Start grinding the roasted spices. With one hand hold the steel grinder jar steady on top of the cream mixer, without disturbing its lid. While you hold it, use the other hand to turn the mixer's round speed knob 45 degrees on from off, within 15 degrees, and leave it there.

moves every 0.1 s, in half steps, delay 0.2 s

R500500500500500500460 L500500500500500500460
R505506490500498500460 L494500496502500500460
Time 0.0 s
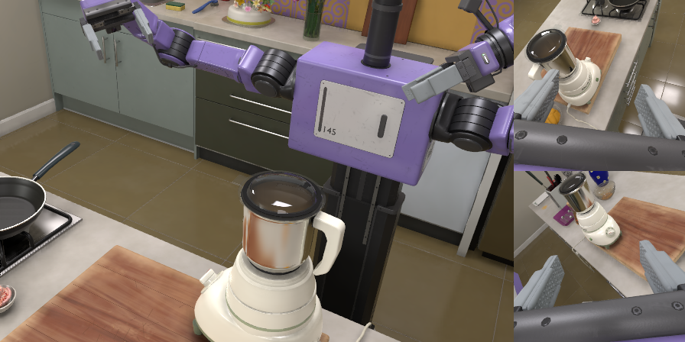C532 R442588502548542423412524458094e455619595 L571584453417555494517535592094e683604461

R513516477502496500476 L487502487502500500464
R525534451504492500500 L472504474506500498500
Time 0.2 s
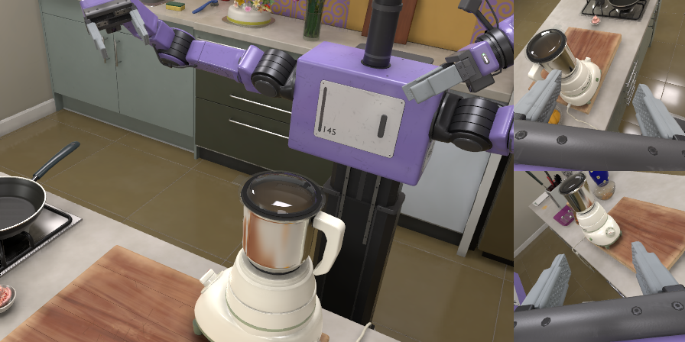C532 R442588502548542423412523458061e455619596 L570584453417555494517535592073e683604461

R535556424506488502500 L454506459508500497500
R542574404506486502500 L443508446512500497500
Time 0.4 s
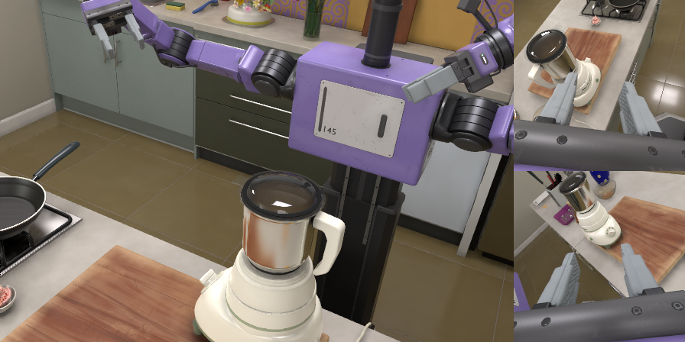C532 R443589501549543424413524457052e454619595 L569584452417555494517535592053e683603460

R544586397508484502500 L438508440512498497500
R544590399508484500500 L438508438512498497500
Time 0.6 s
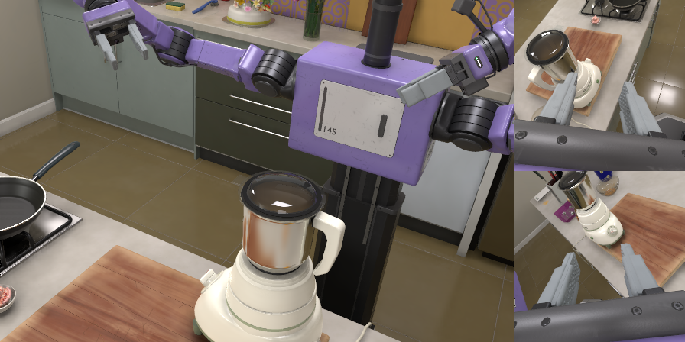C532 R446594494551545427414524455052e454617594 L565584448418556496517532593053e680602458

R542592400508484500500 L438506438512498497500
R542594402506484500500 L440506438512498497500
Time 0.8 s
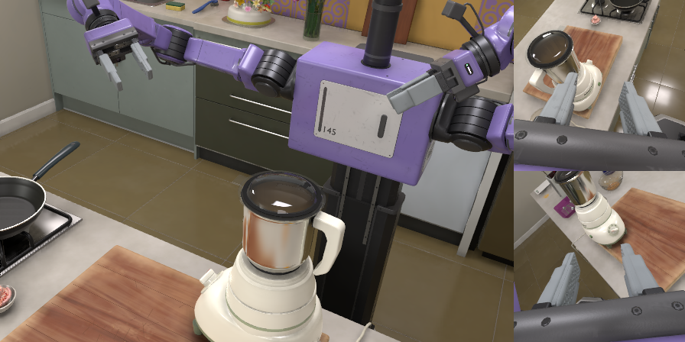C532 R450601485554546430416524451052e453615591 L560585443418558498517528594053e676599456

R542596402506484502500 L438508438512498495500
R540600402506484502500 L438508438512498497500
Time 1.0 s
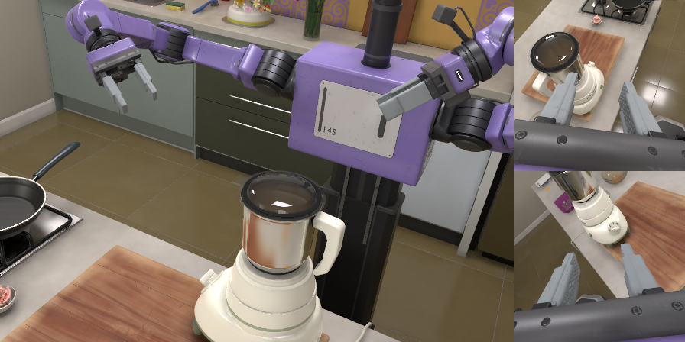C532 R453609477558548434419526448052e452612587 L555585438419558500517524595053e672596453

R540600404506484502500 L438510438512498497500
R542602406506484500500 L438510440512498497500
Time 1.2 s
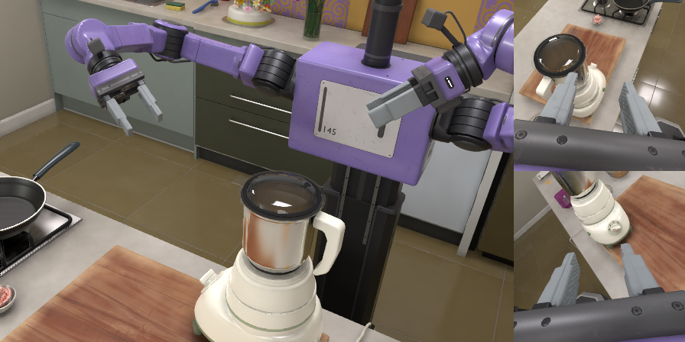C532 R457617469561550438421526444052e451609582 L550586433420560502517520596053e667594450

R544600407506484500500 L437512442512498495500
R546600409506484500500 L437512444512498495500
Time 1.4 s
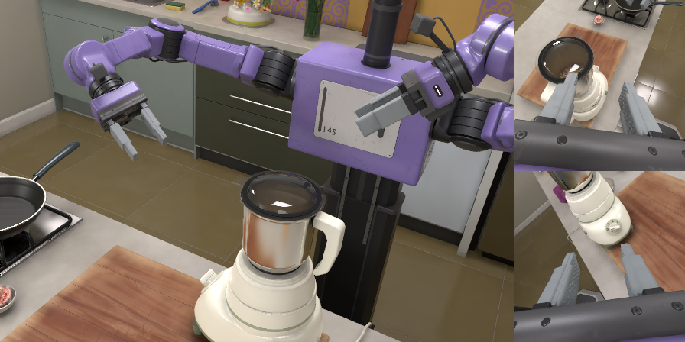C532 R460625461563551442424527441052e450606575 L545587428420561504517517597053e661592448

R548600411506484500500 L435516444512498495500
R554600411506484502500 L433518446512498497500
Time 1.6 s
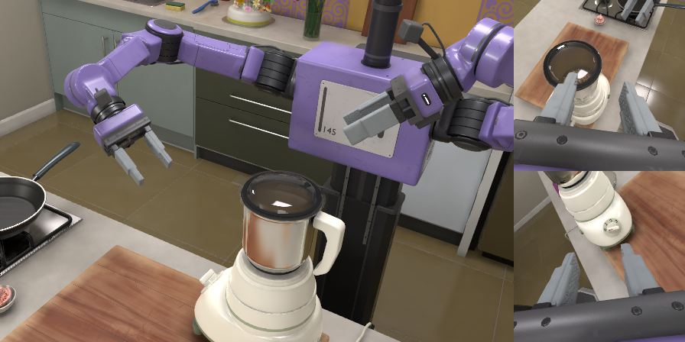C532 R464633453566552446427528438052e449605566 L539588423422562506517513598053e655591445

R557600413506482502500 L431522450512498497500
R559592423506484500500 L436524460510498497500
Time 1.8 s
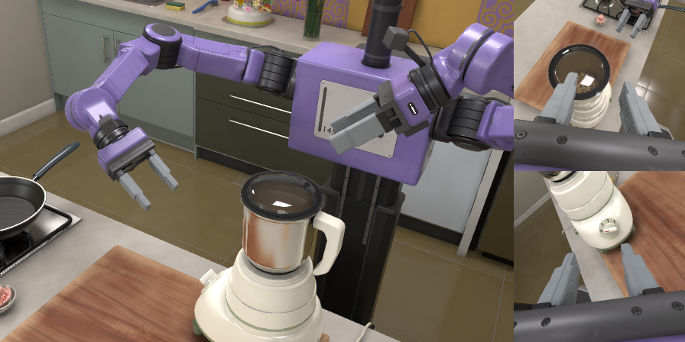C532 R468642446568553450430529435052e450605557 L534589418423563508517509598053e649590444

R558582435504486500500 L442526470508498497500
R551562451504490500500 L453522483506498496500
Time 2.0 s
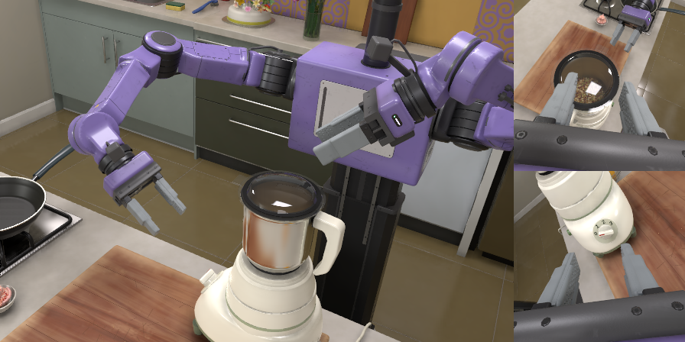C532 R472650439571555455433530432052e451607547 L528591414423563510517505598053e642589442

R542544467502492500500 L466518494
R527524482 L480512499504500500500
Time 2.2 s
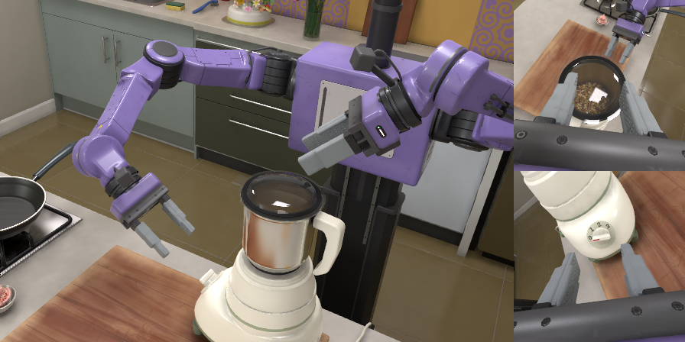C532 R477657433573555459436531430052e453609539 L523593411424564511517502599053e636589441

R516512493 L492508500502500500500
hold
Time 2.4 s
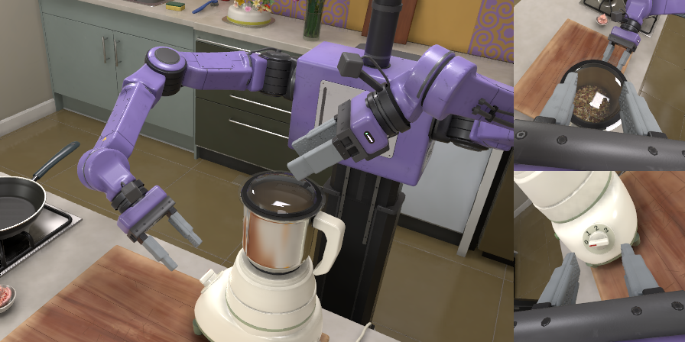C532 R481661431574556461438532428052e455611534 L520595411425565512516501599053e632590441

hold
R500500500
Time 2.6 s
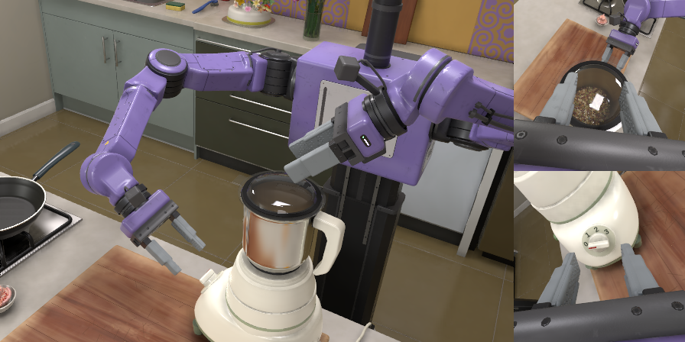C532 R482661430574556461438532428052e456612532 L520595411424564513516500599053e631590440

hold
L498502502
L488512503
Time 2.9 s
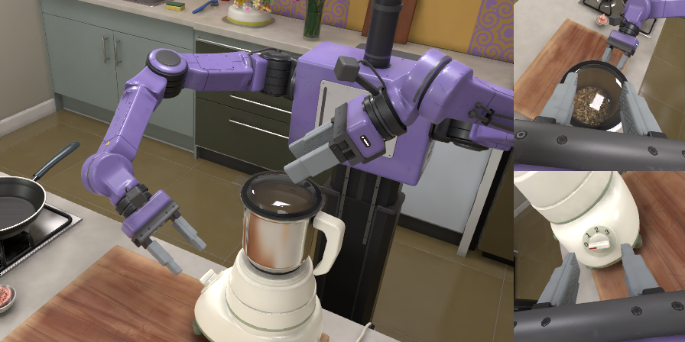C532 R482661430574555461438532428052e456612532 L520595411425564513516500599053e631590440

L478524505
L476534505
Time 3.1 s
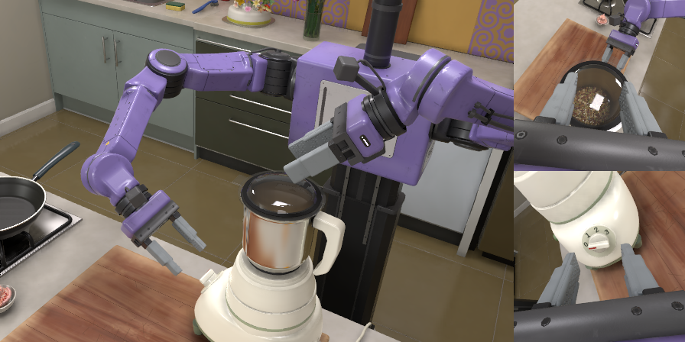C532 R482661430574555461438532428052e456612532 L520596411425564513516500599053e631590440

L480538505
L488534501
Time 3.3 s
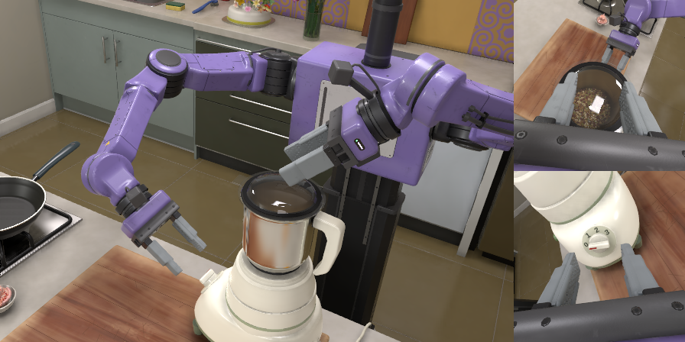C532 R482661430574556461438532428052e456612532 L518598411425564513517500599053e630591440

L496528502
L500522500
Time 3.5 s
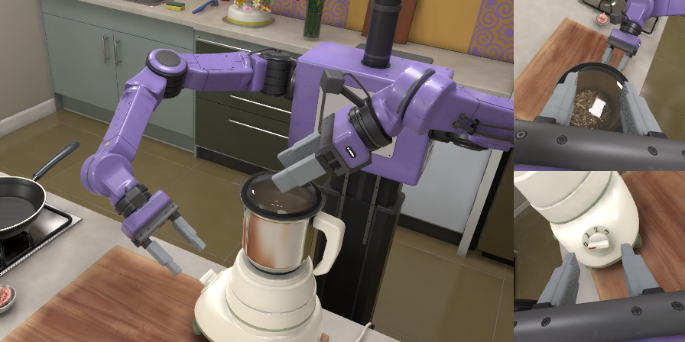C532 R482661430574555461438532428052e456612532 L516601412425564513516500599053e629592440

L502522500
L500528500
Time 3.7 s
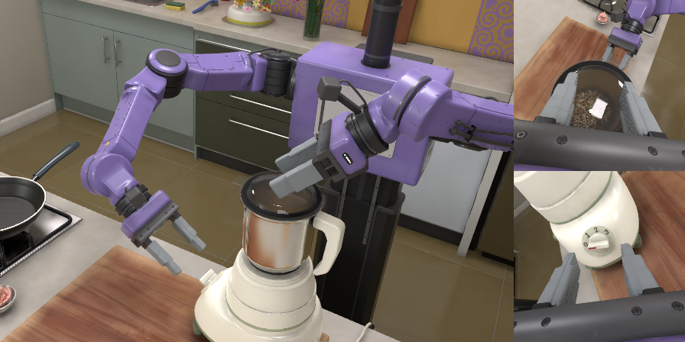C532 R482661430574555461438532428052e456612532 L515603412424564513516500599053e629593439

L496532498
L494534494
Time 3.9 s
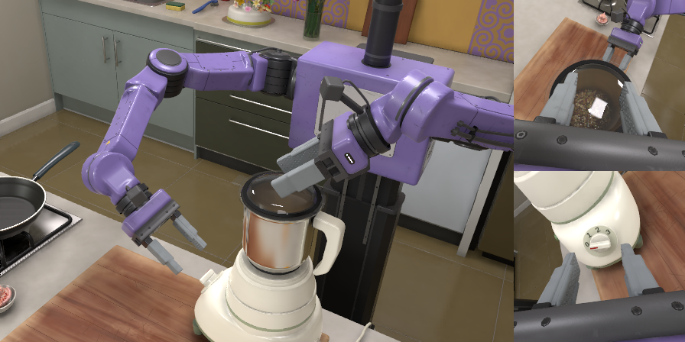C532 R482661431574555461438532428052e456612532 L516603412424563512516500599053e630593439

L495536492
L495536492
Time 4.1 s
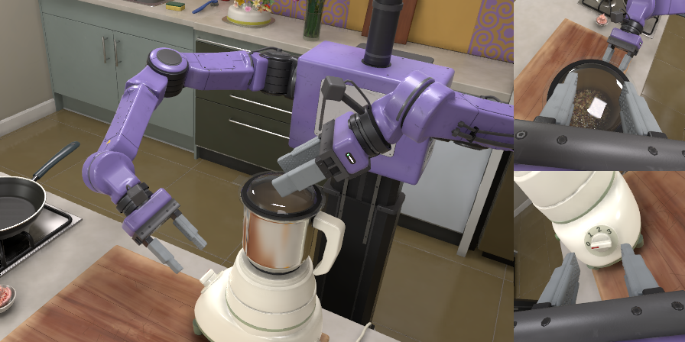C532 R482661431574555461438532428052e456612532 L516603413423563512516501599053e631594439

hold
hold
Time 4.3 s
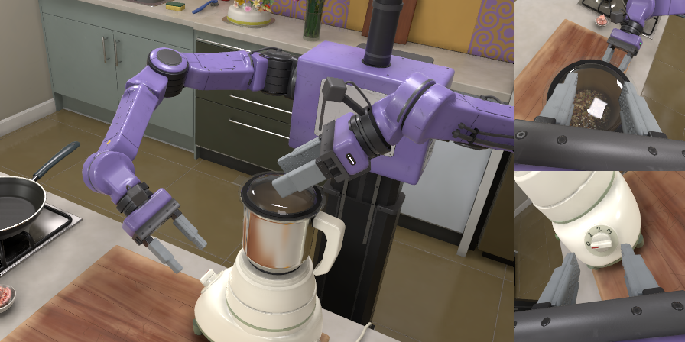C532 R482661431574555461438532428052e456612532 L516603413423562512516501599053e631594439

hold
L493532492
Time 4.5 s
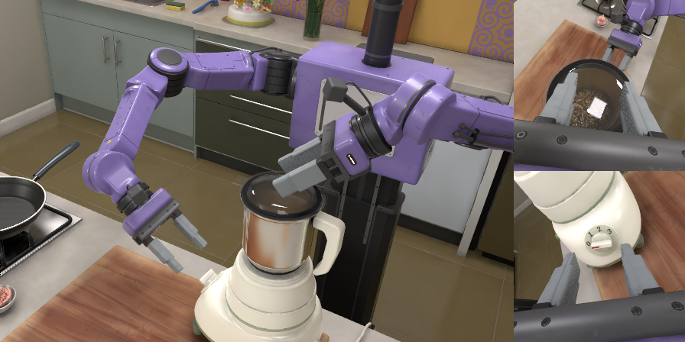C532 R482661431574555461438531428052e456612532 L516603413423562513516501599053e631594439

L493508492
L497484490
L513468483500504494500
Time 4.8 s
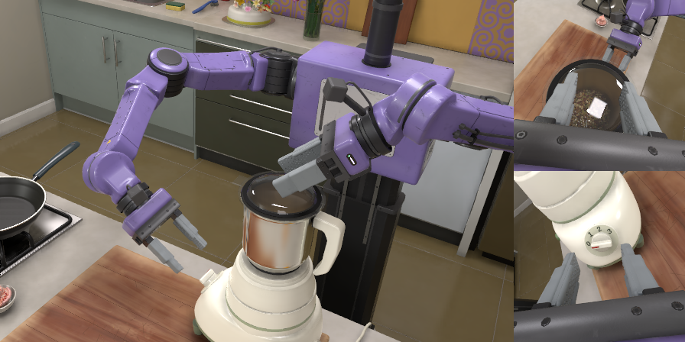C532 R482661431574555461438532428052e456612532 L516603413423562513516500599053e631594439

L536458476498510496500
L570468466498518498500
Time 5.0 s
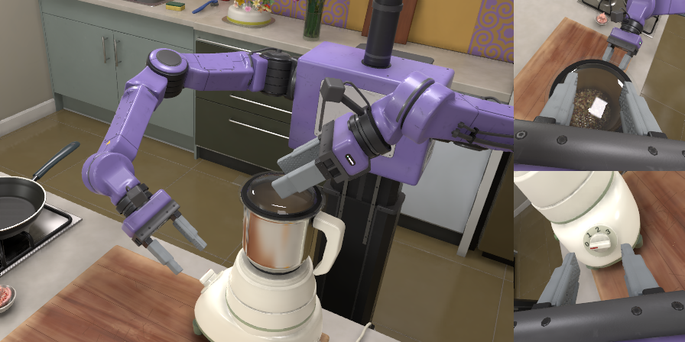C532 R482661430574556461438532428052e456612532 L516603412424564513516500599053e630594439

L597490456498524500500
L608522447500528500500
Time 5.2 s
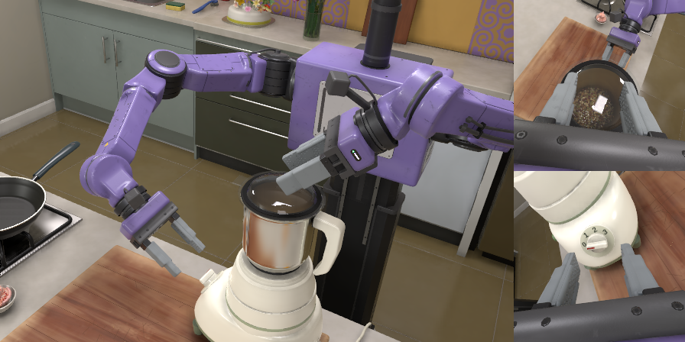C532 R481662430574555461438532428052e456612532 L519599409425565515520500598053e629592439

L604552442502530500500
L587580451502530500500
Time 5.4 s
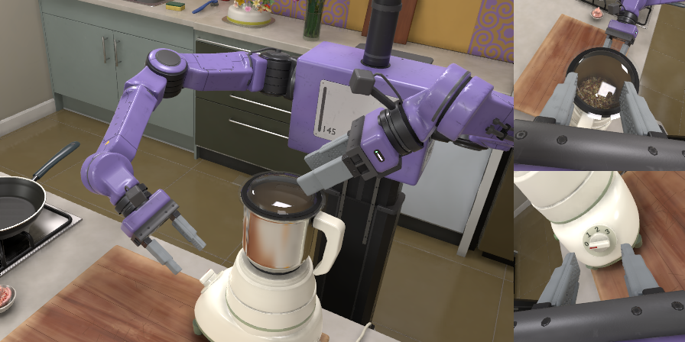C532 R482661431574555461438532428052e456612532 L527598406426565520526501596053e631592439

L568598466502528500500
L541594483500524500500
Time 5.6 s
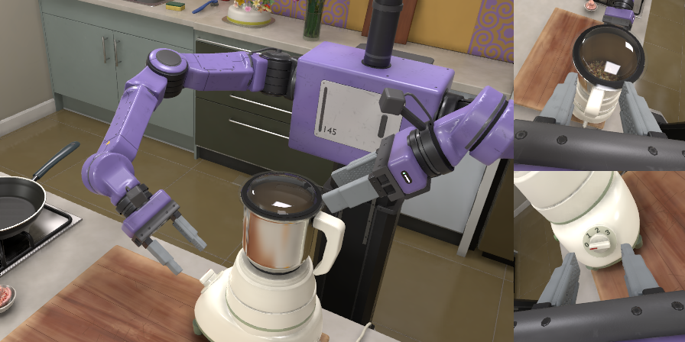C532 R482661430574556461438532428052e456612532 L536603401428565526534500594053e634595439

L516576497500518500500
L492558507
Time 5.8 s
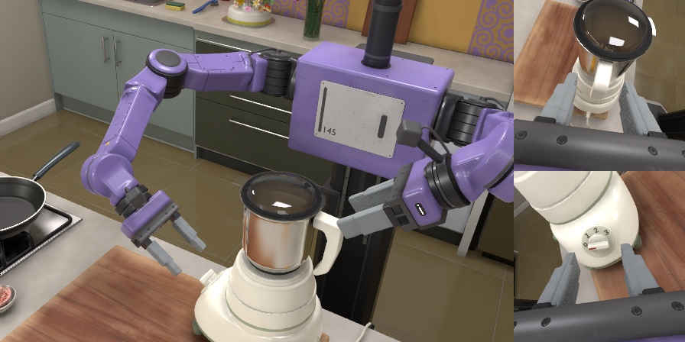C532 R482661430574556461438532428052e456612532 L541611398430564532542500591053e636598438

L473548516
L465542520
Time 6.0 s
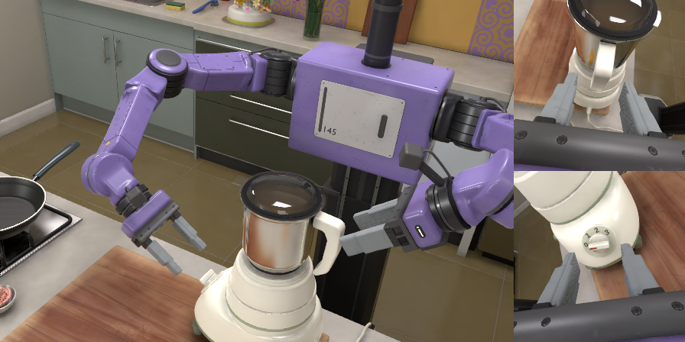C532 R482661430574556461438532428052e456612532 L543617398432564536546500589053e637601437

L463536522
L469530518
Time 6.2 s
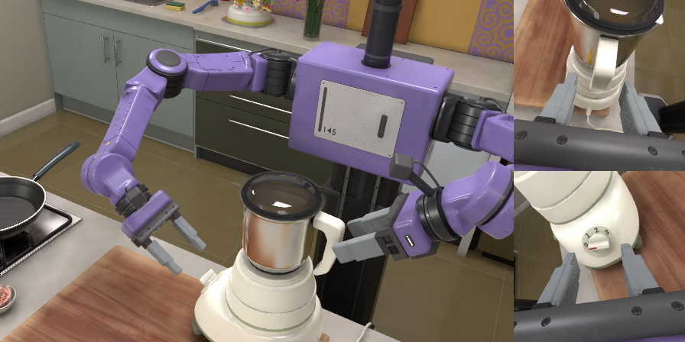C532 R482661430574556461438532428052e456612532 L540621399432564536547500588053e637603436

L475524514
L483516509
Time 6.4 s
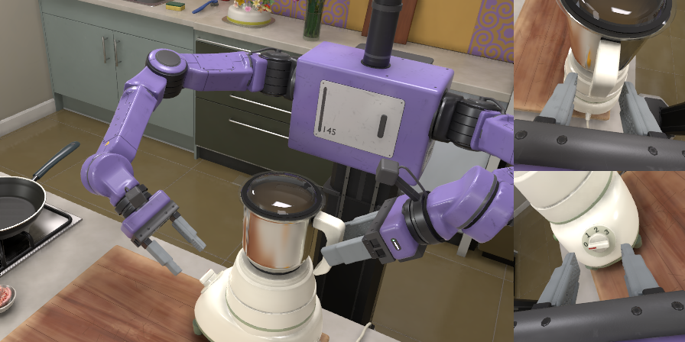C532 R482661430574555461438532428052e456612532 L537624401433564536547500588053e636604436

hold
hold
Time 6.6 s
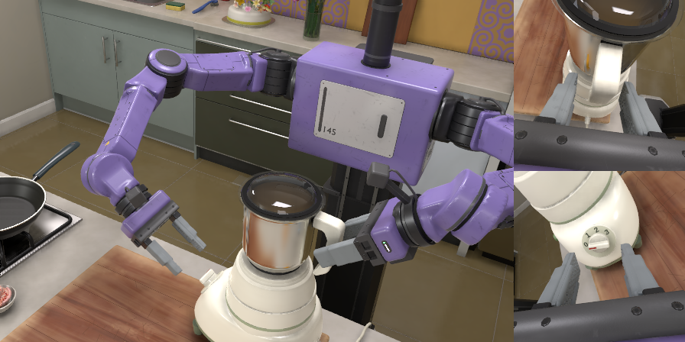C532 R482661430574556461438532428052e456612532 L535626402433564536547500588053e635605436

hold
hold
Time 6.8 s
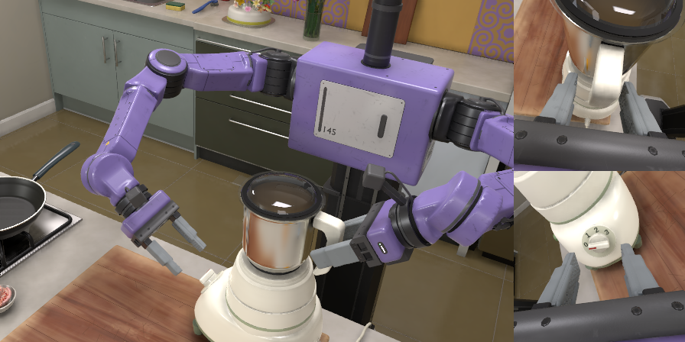C532 R482661430574555461438532428052e456612532 L534627402433564536547500588053e635606435

R506504498 L500500500500500500460
R512510495 L500500500500500500460
R525520490 L500500500500500500460
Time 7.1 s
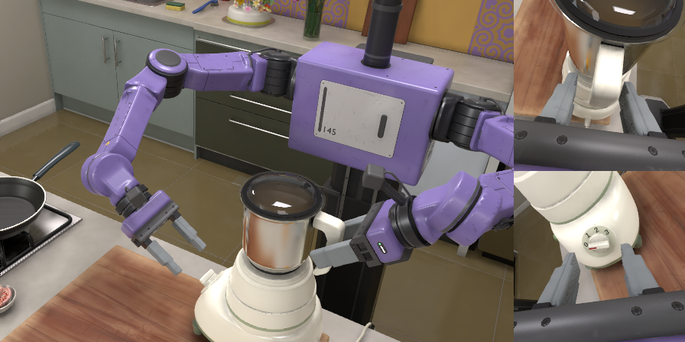C532 R482661430574556461438532428052e456612532 L534627402432564536547500588053e635606435

R533528484e505520490 L500500500500500500474
R537528482500502500500e505522488
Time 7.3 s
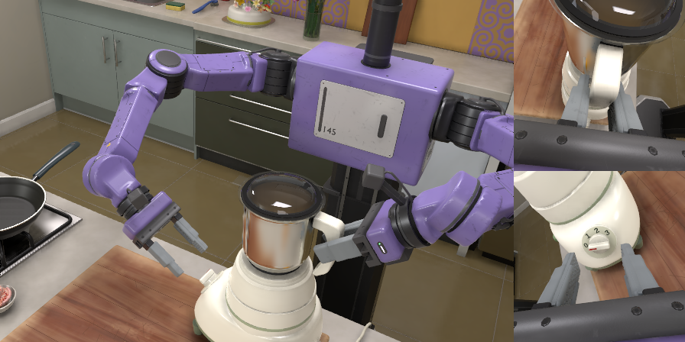C532 R483662430574555461438532428052e456613532 L534627402432564536547500588026e635606435

R533526482e505522486
R525518488
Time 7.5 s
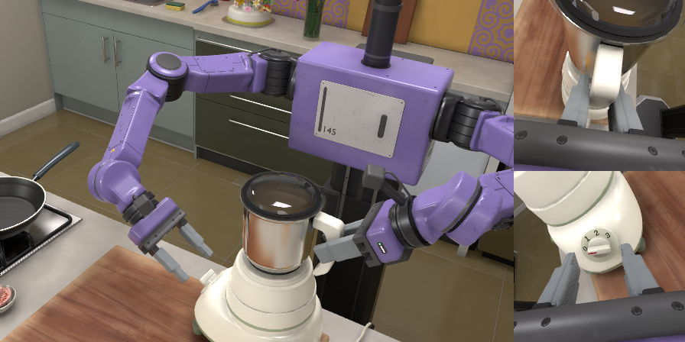C532 R486665428574555461438532428052e456614531 L534627402432564536547500588026e635606435

R519512491
R510508495
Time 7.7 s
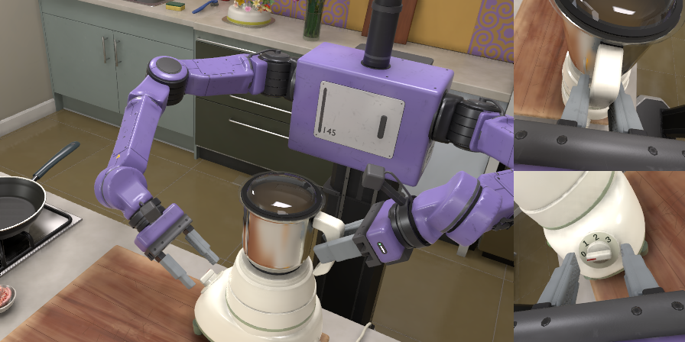C532 R489667427573555461438532429052e457616530 L534627402432564536547500588026e635606435

hold
hold
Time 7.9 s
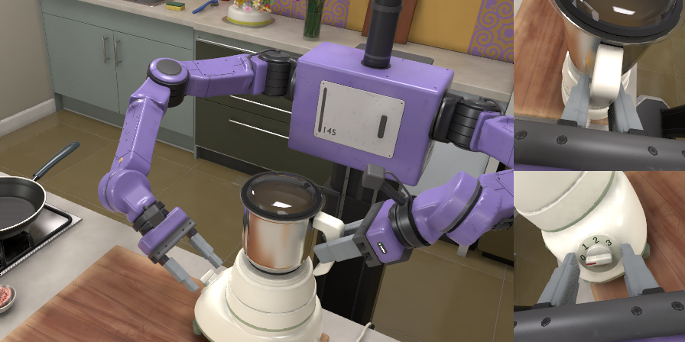C532 R490668426573556461438532429052e457617529 L534627402433564536547500588026e635606435

hold
R500500500500500500460
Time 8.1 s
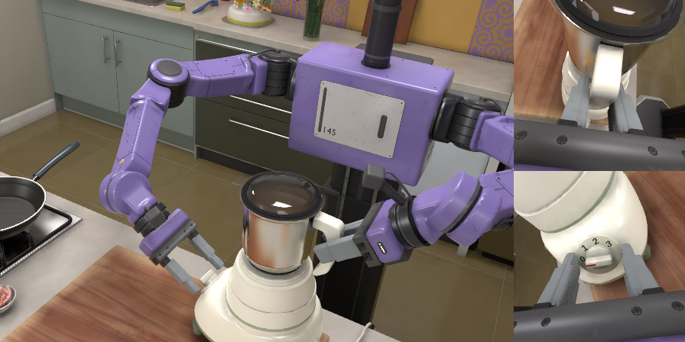C532 R490668426573555461438532429052e457617529 L534627402433564536547500588026e635606435

R500500500500500500460
R500500500500500500460
R500500500500500502490
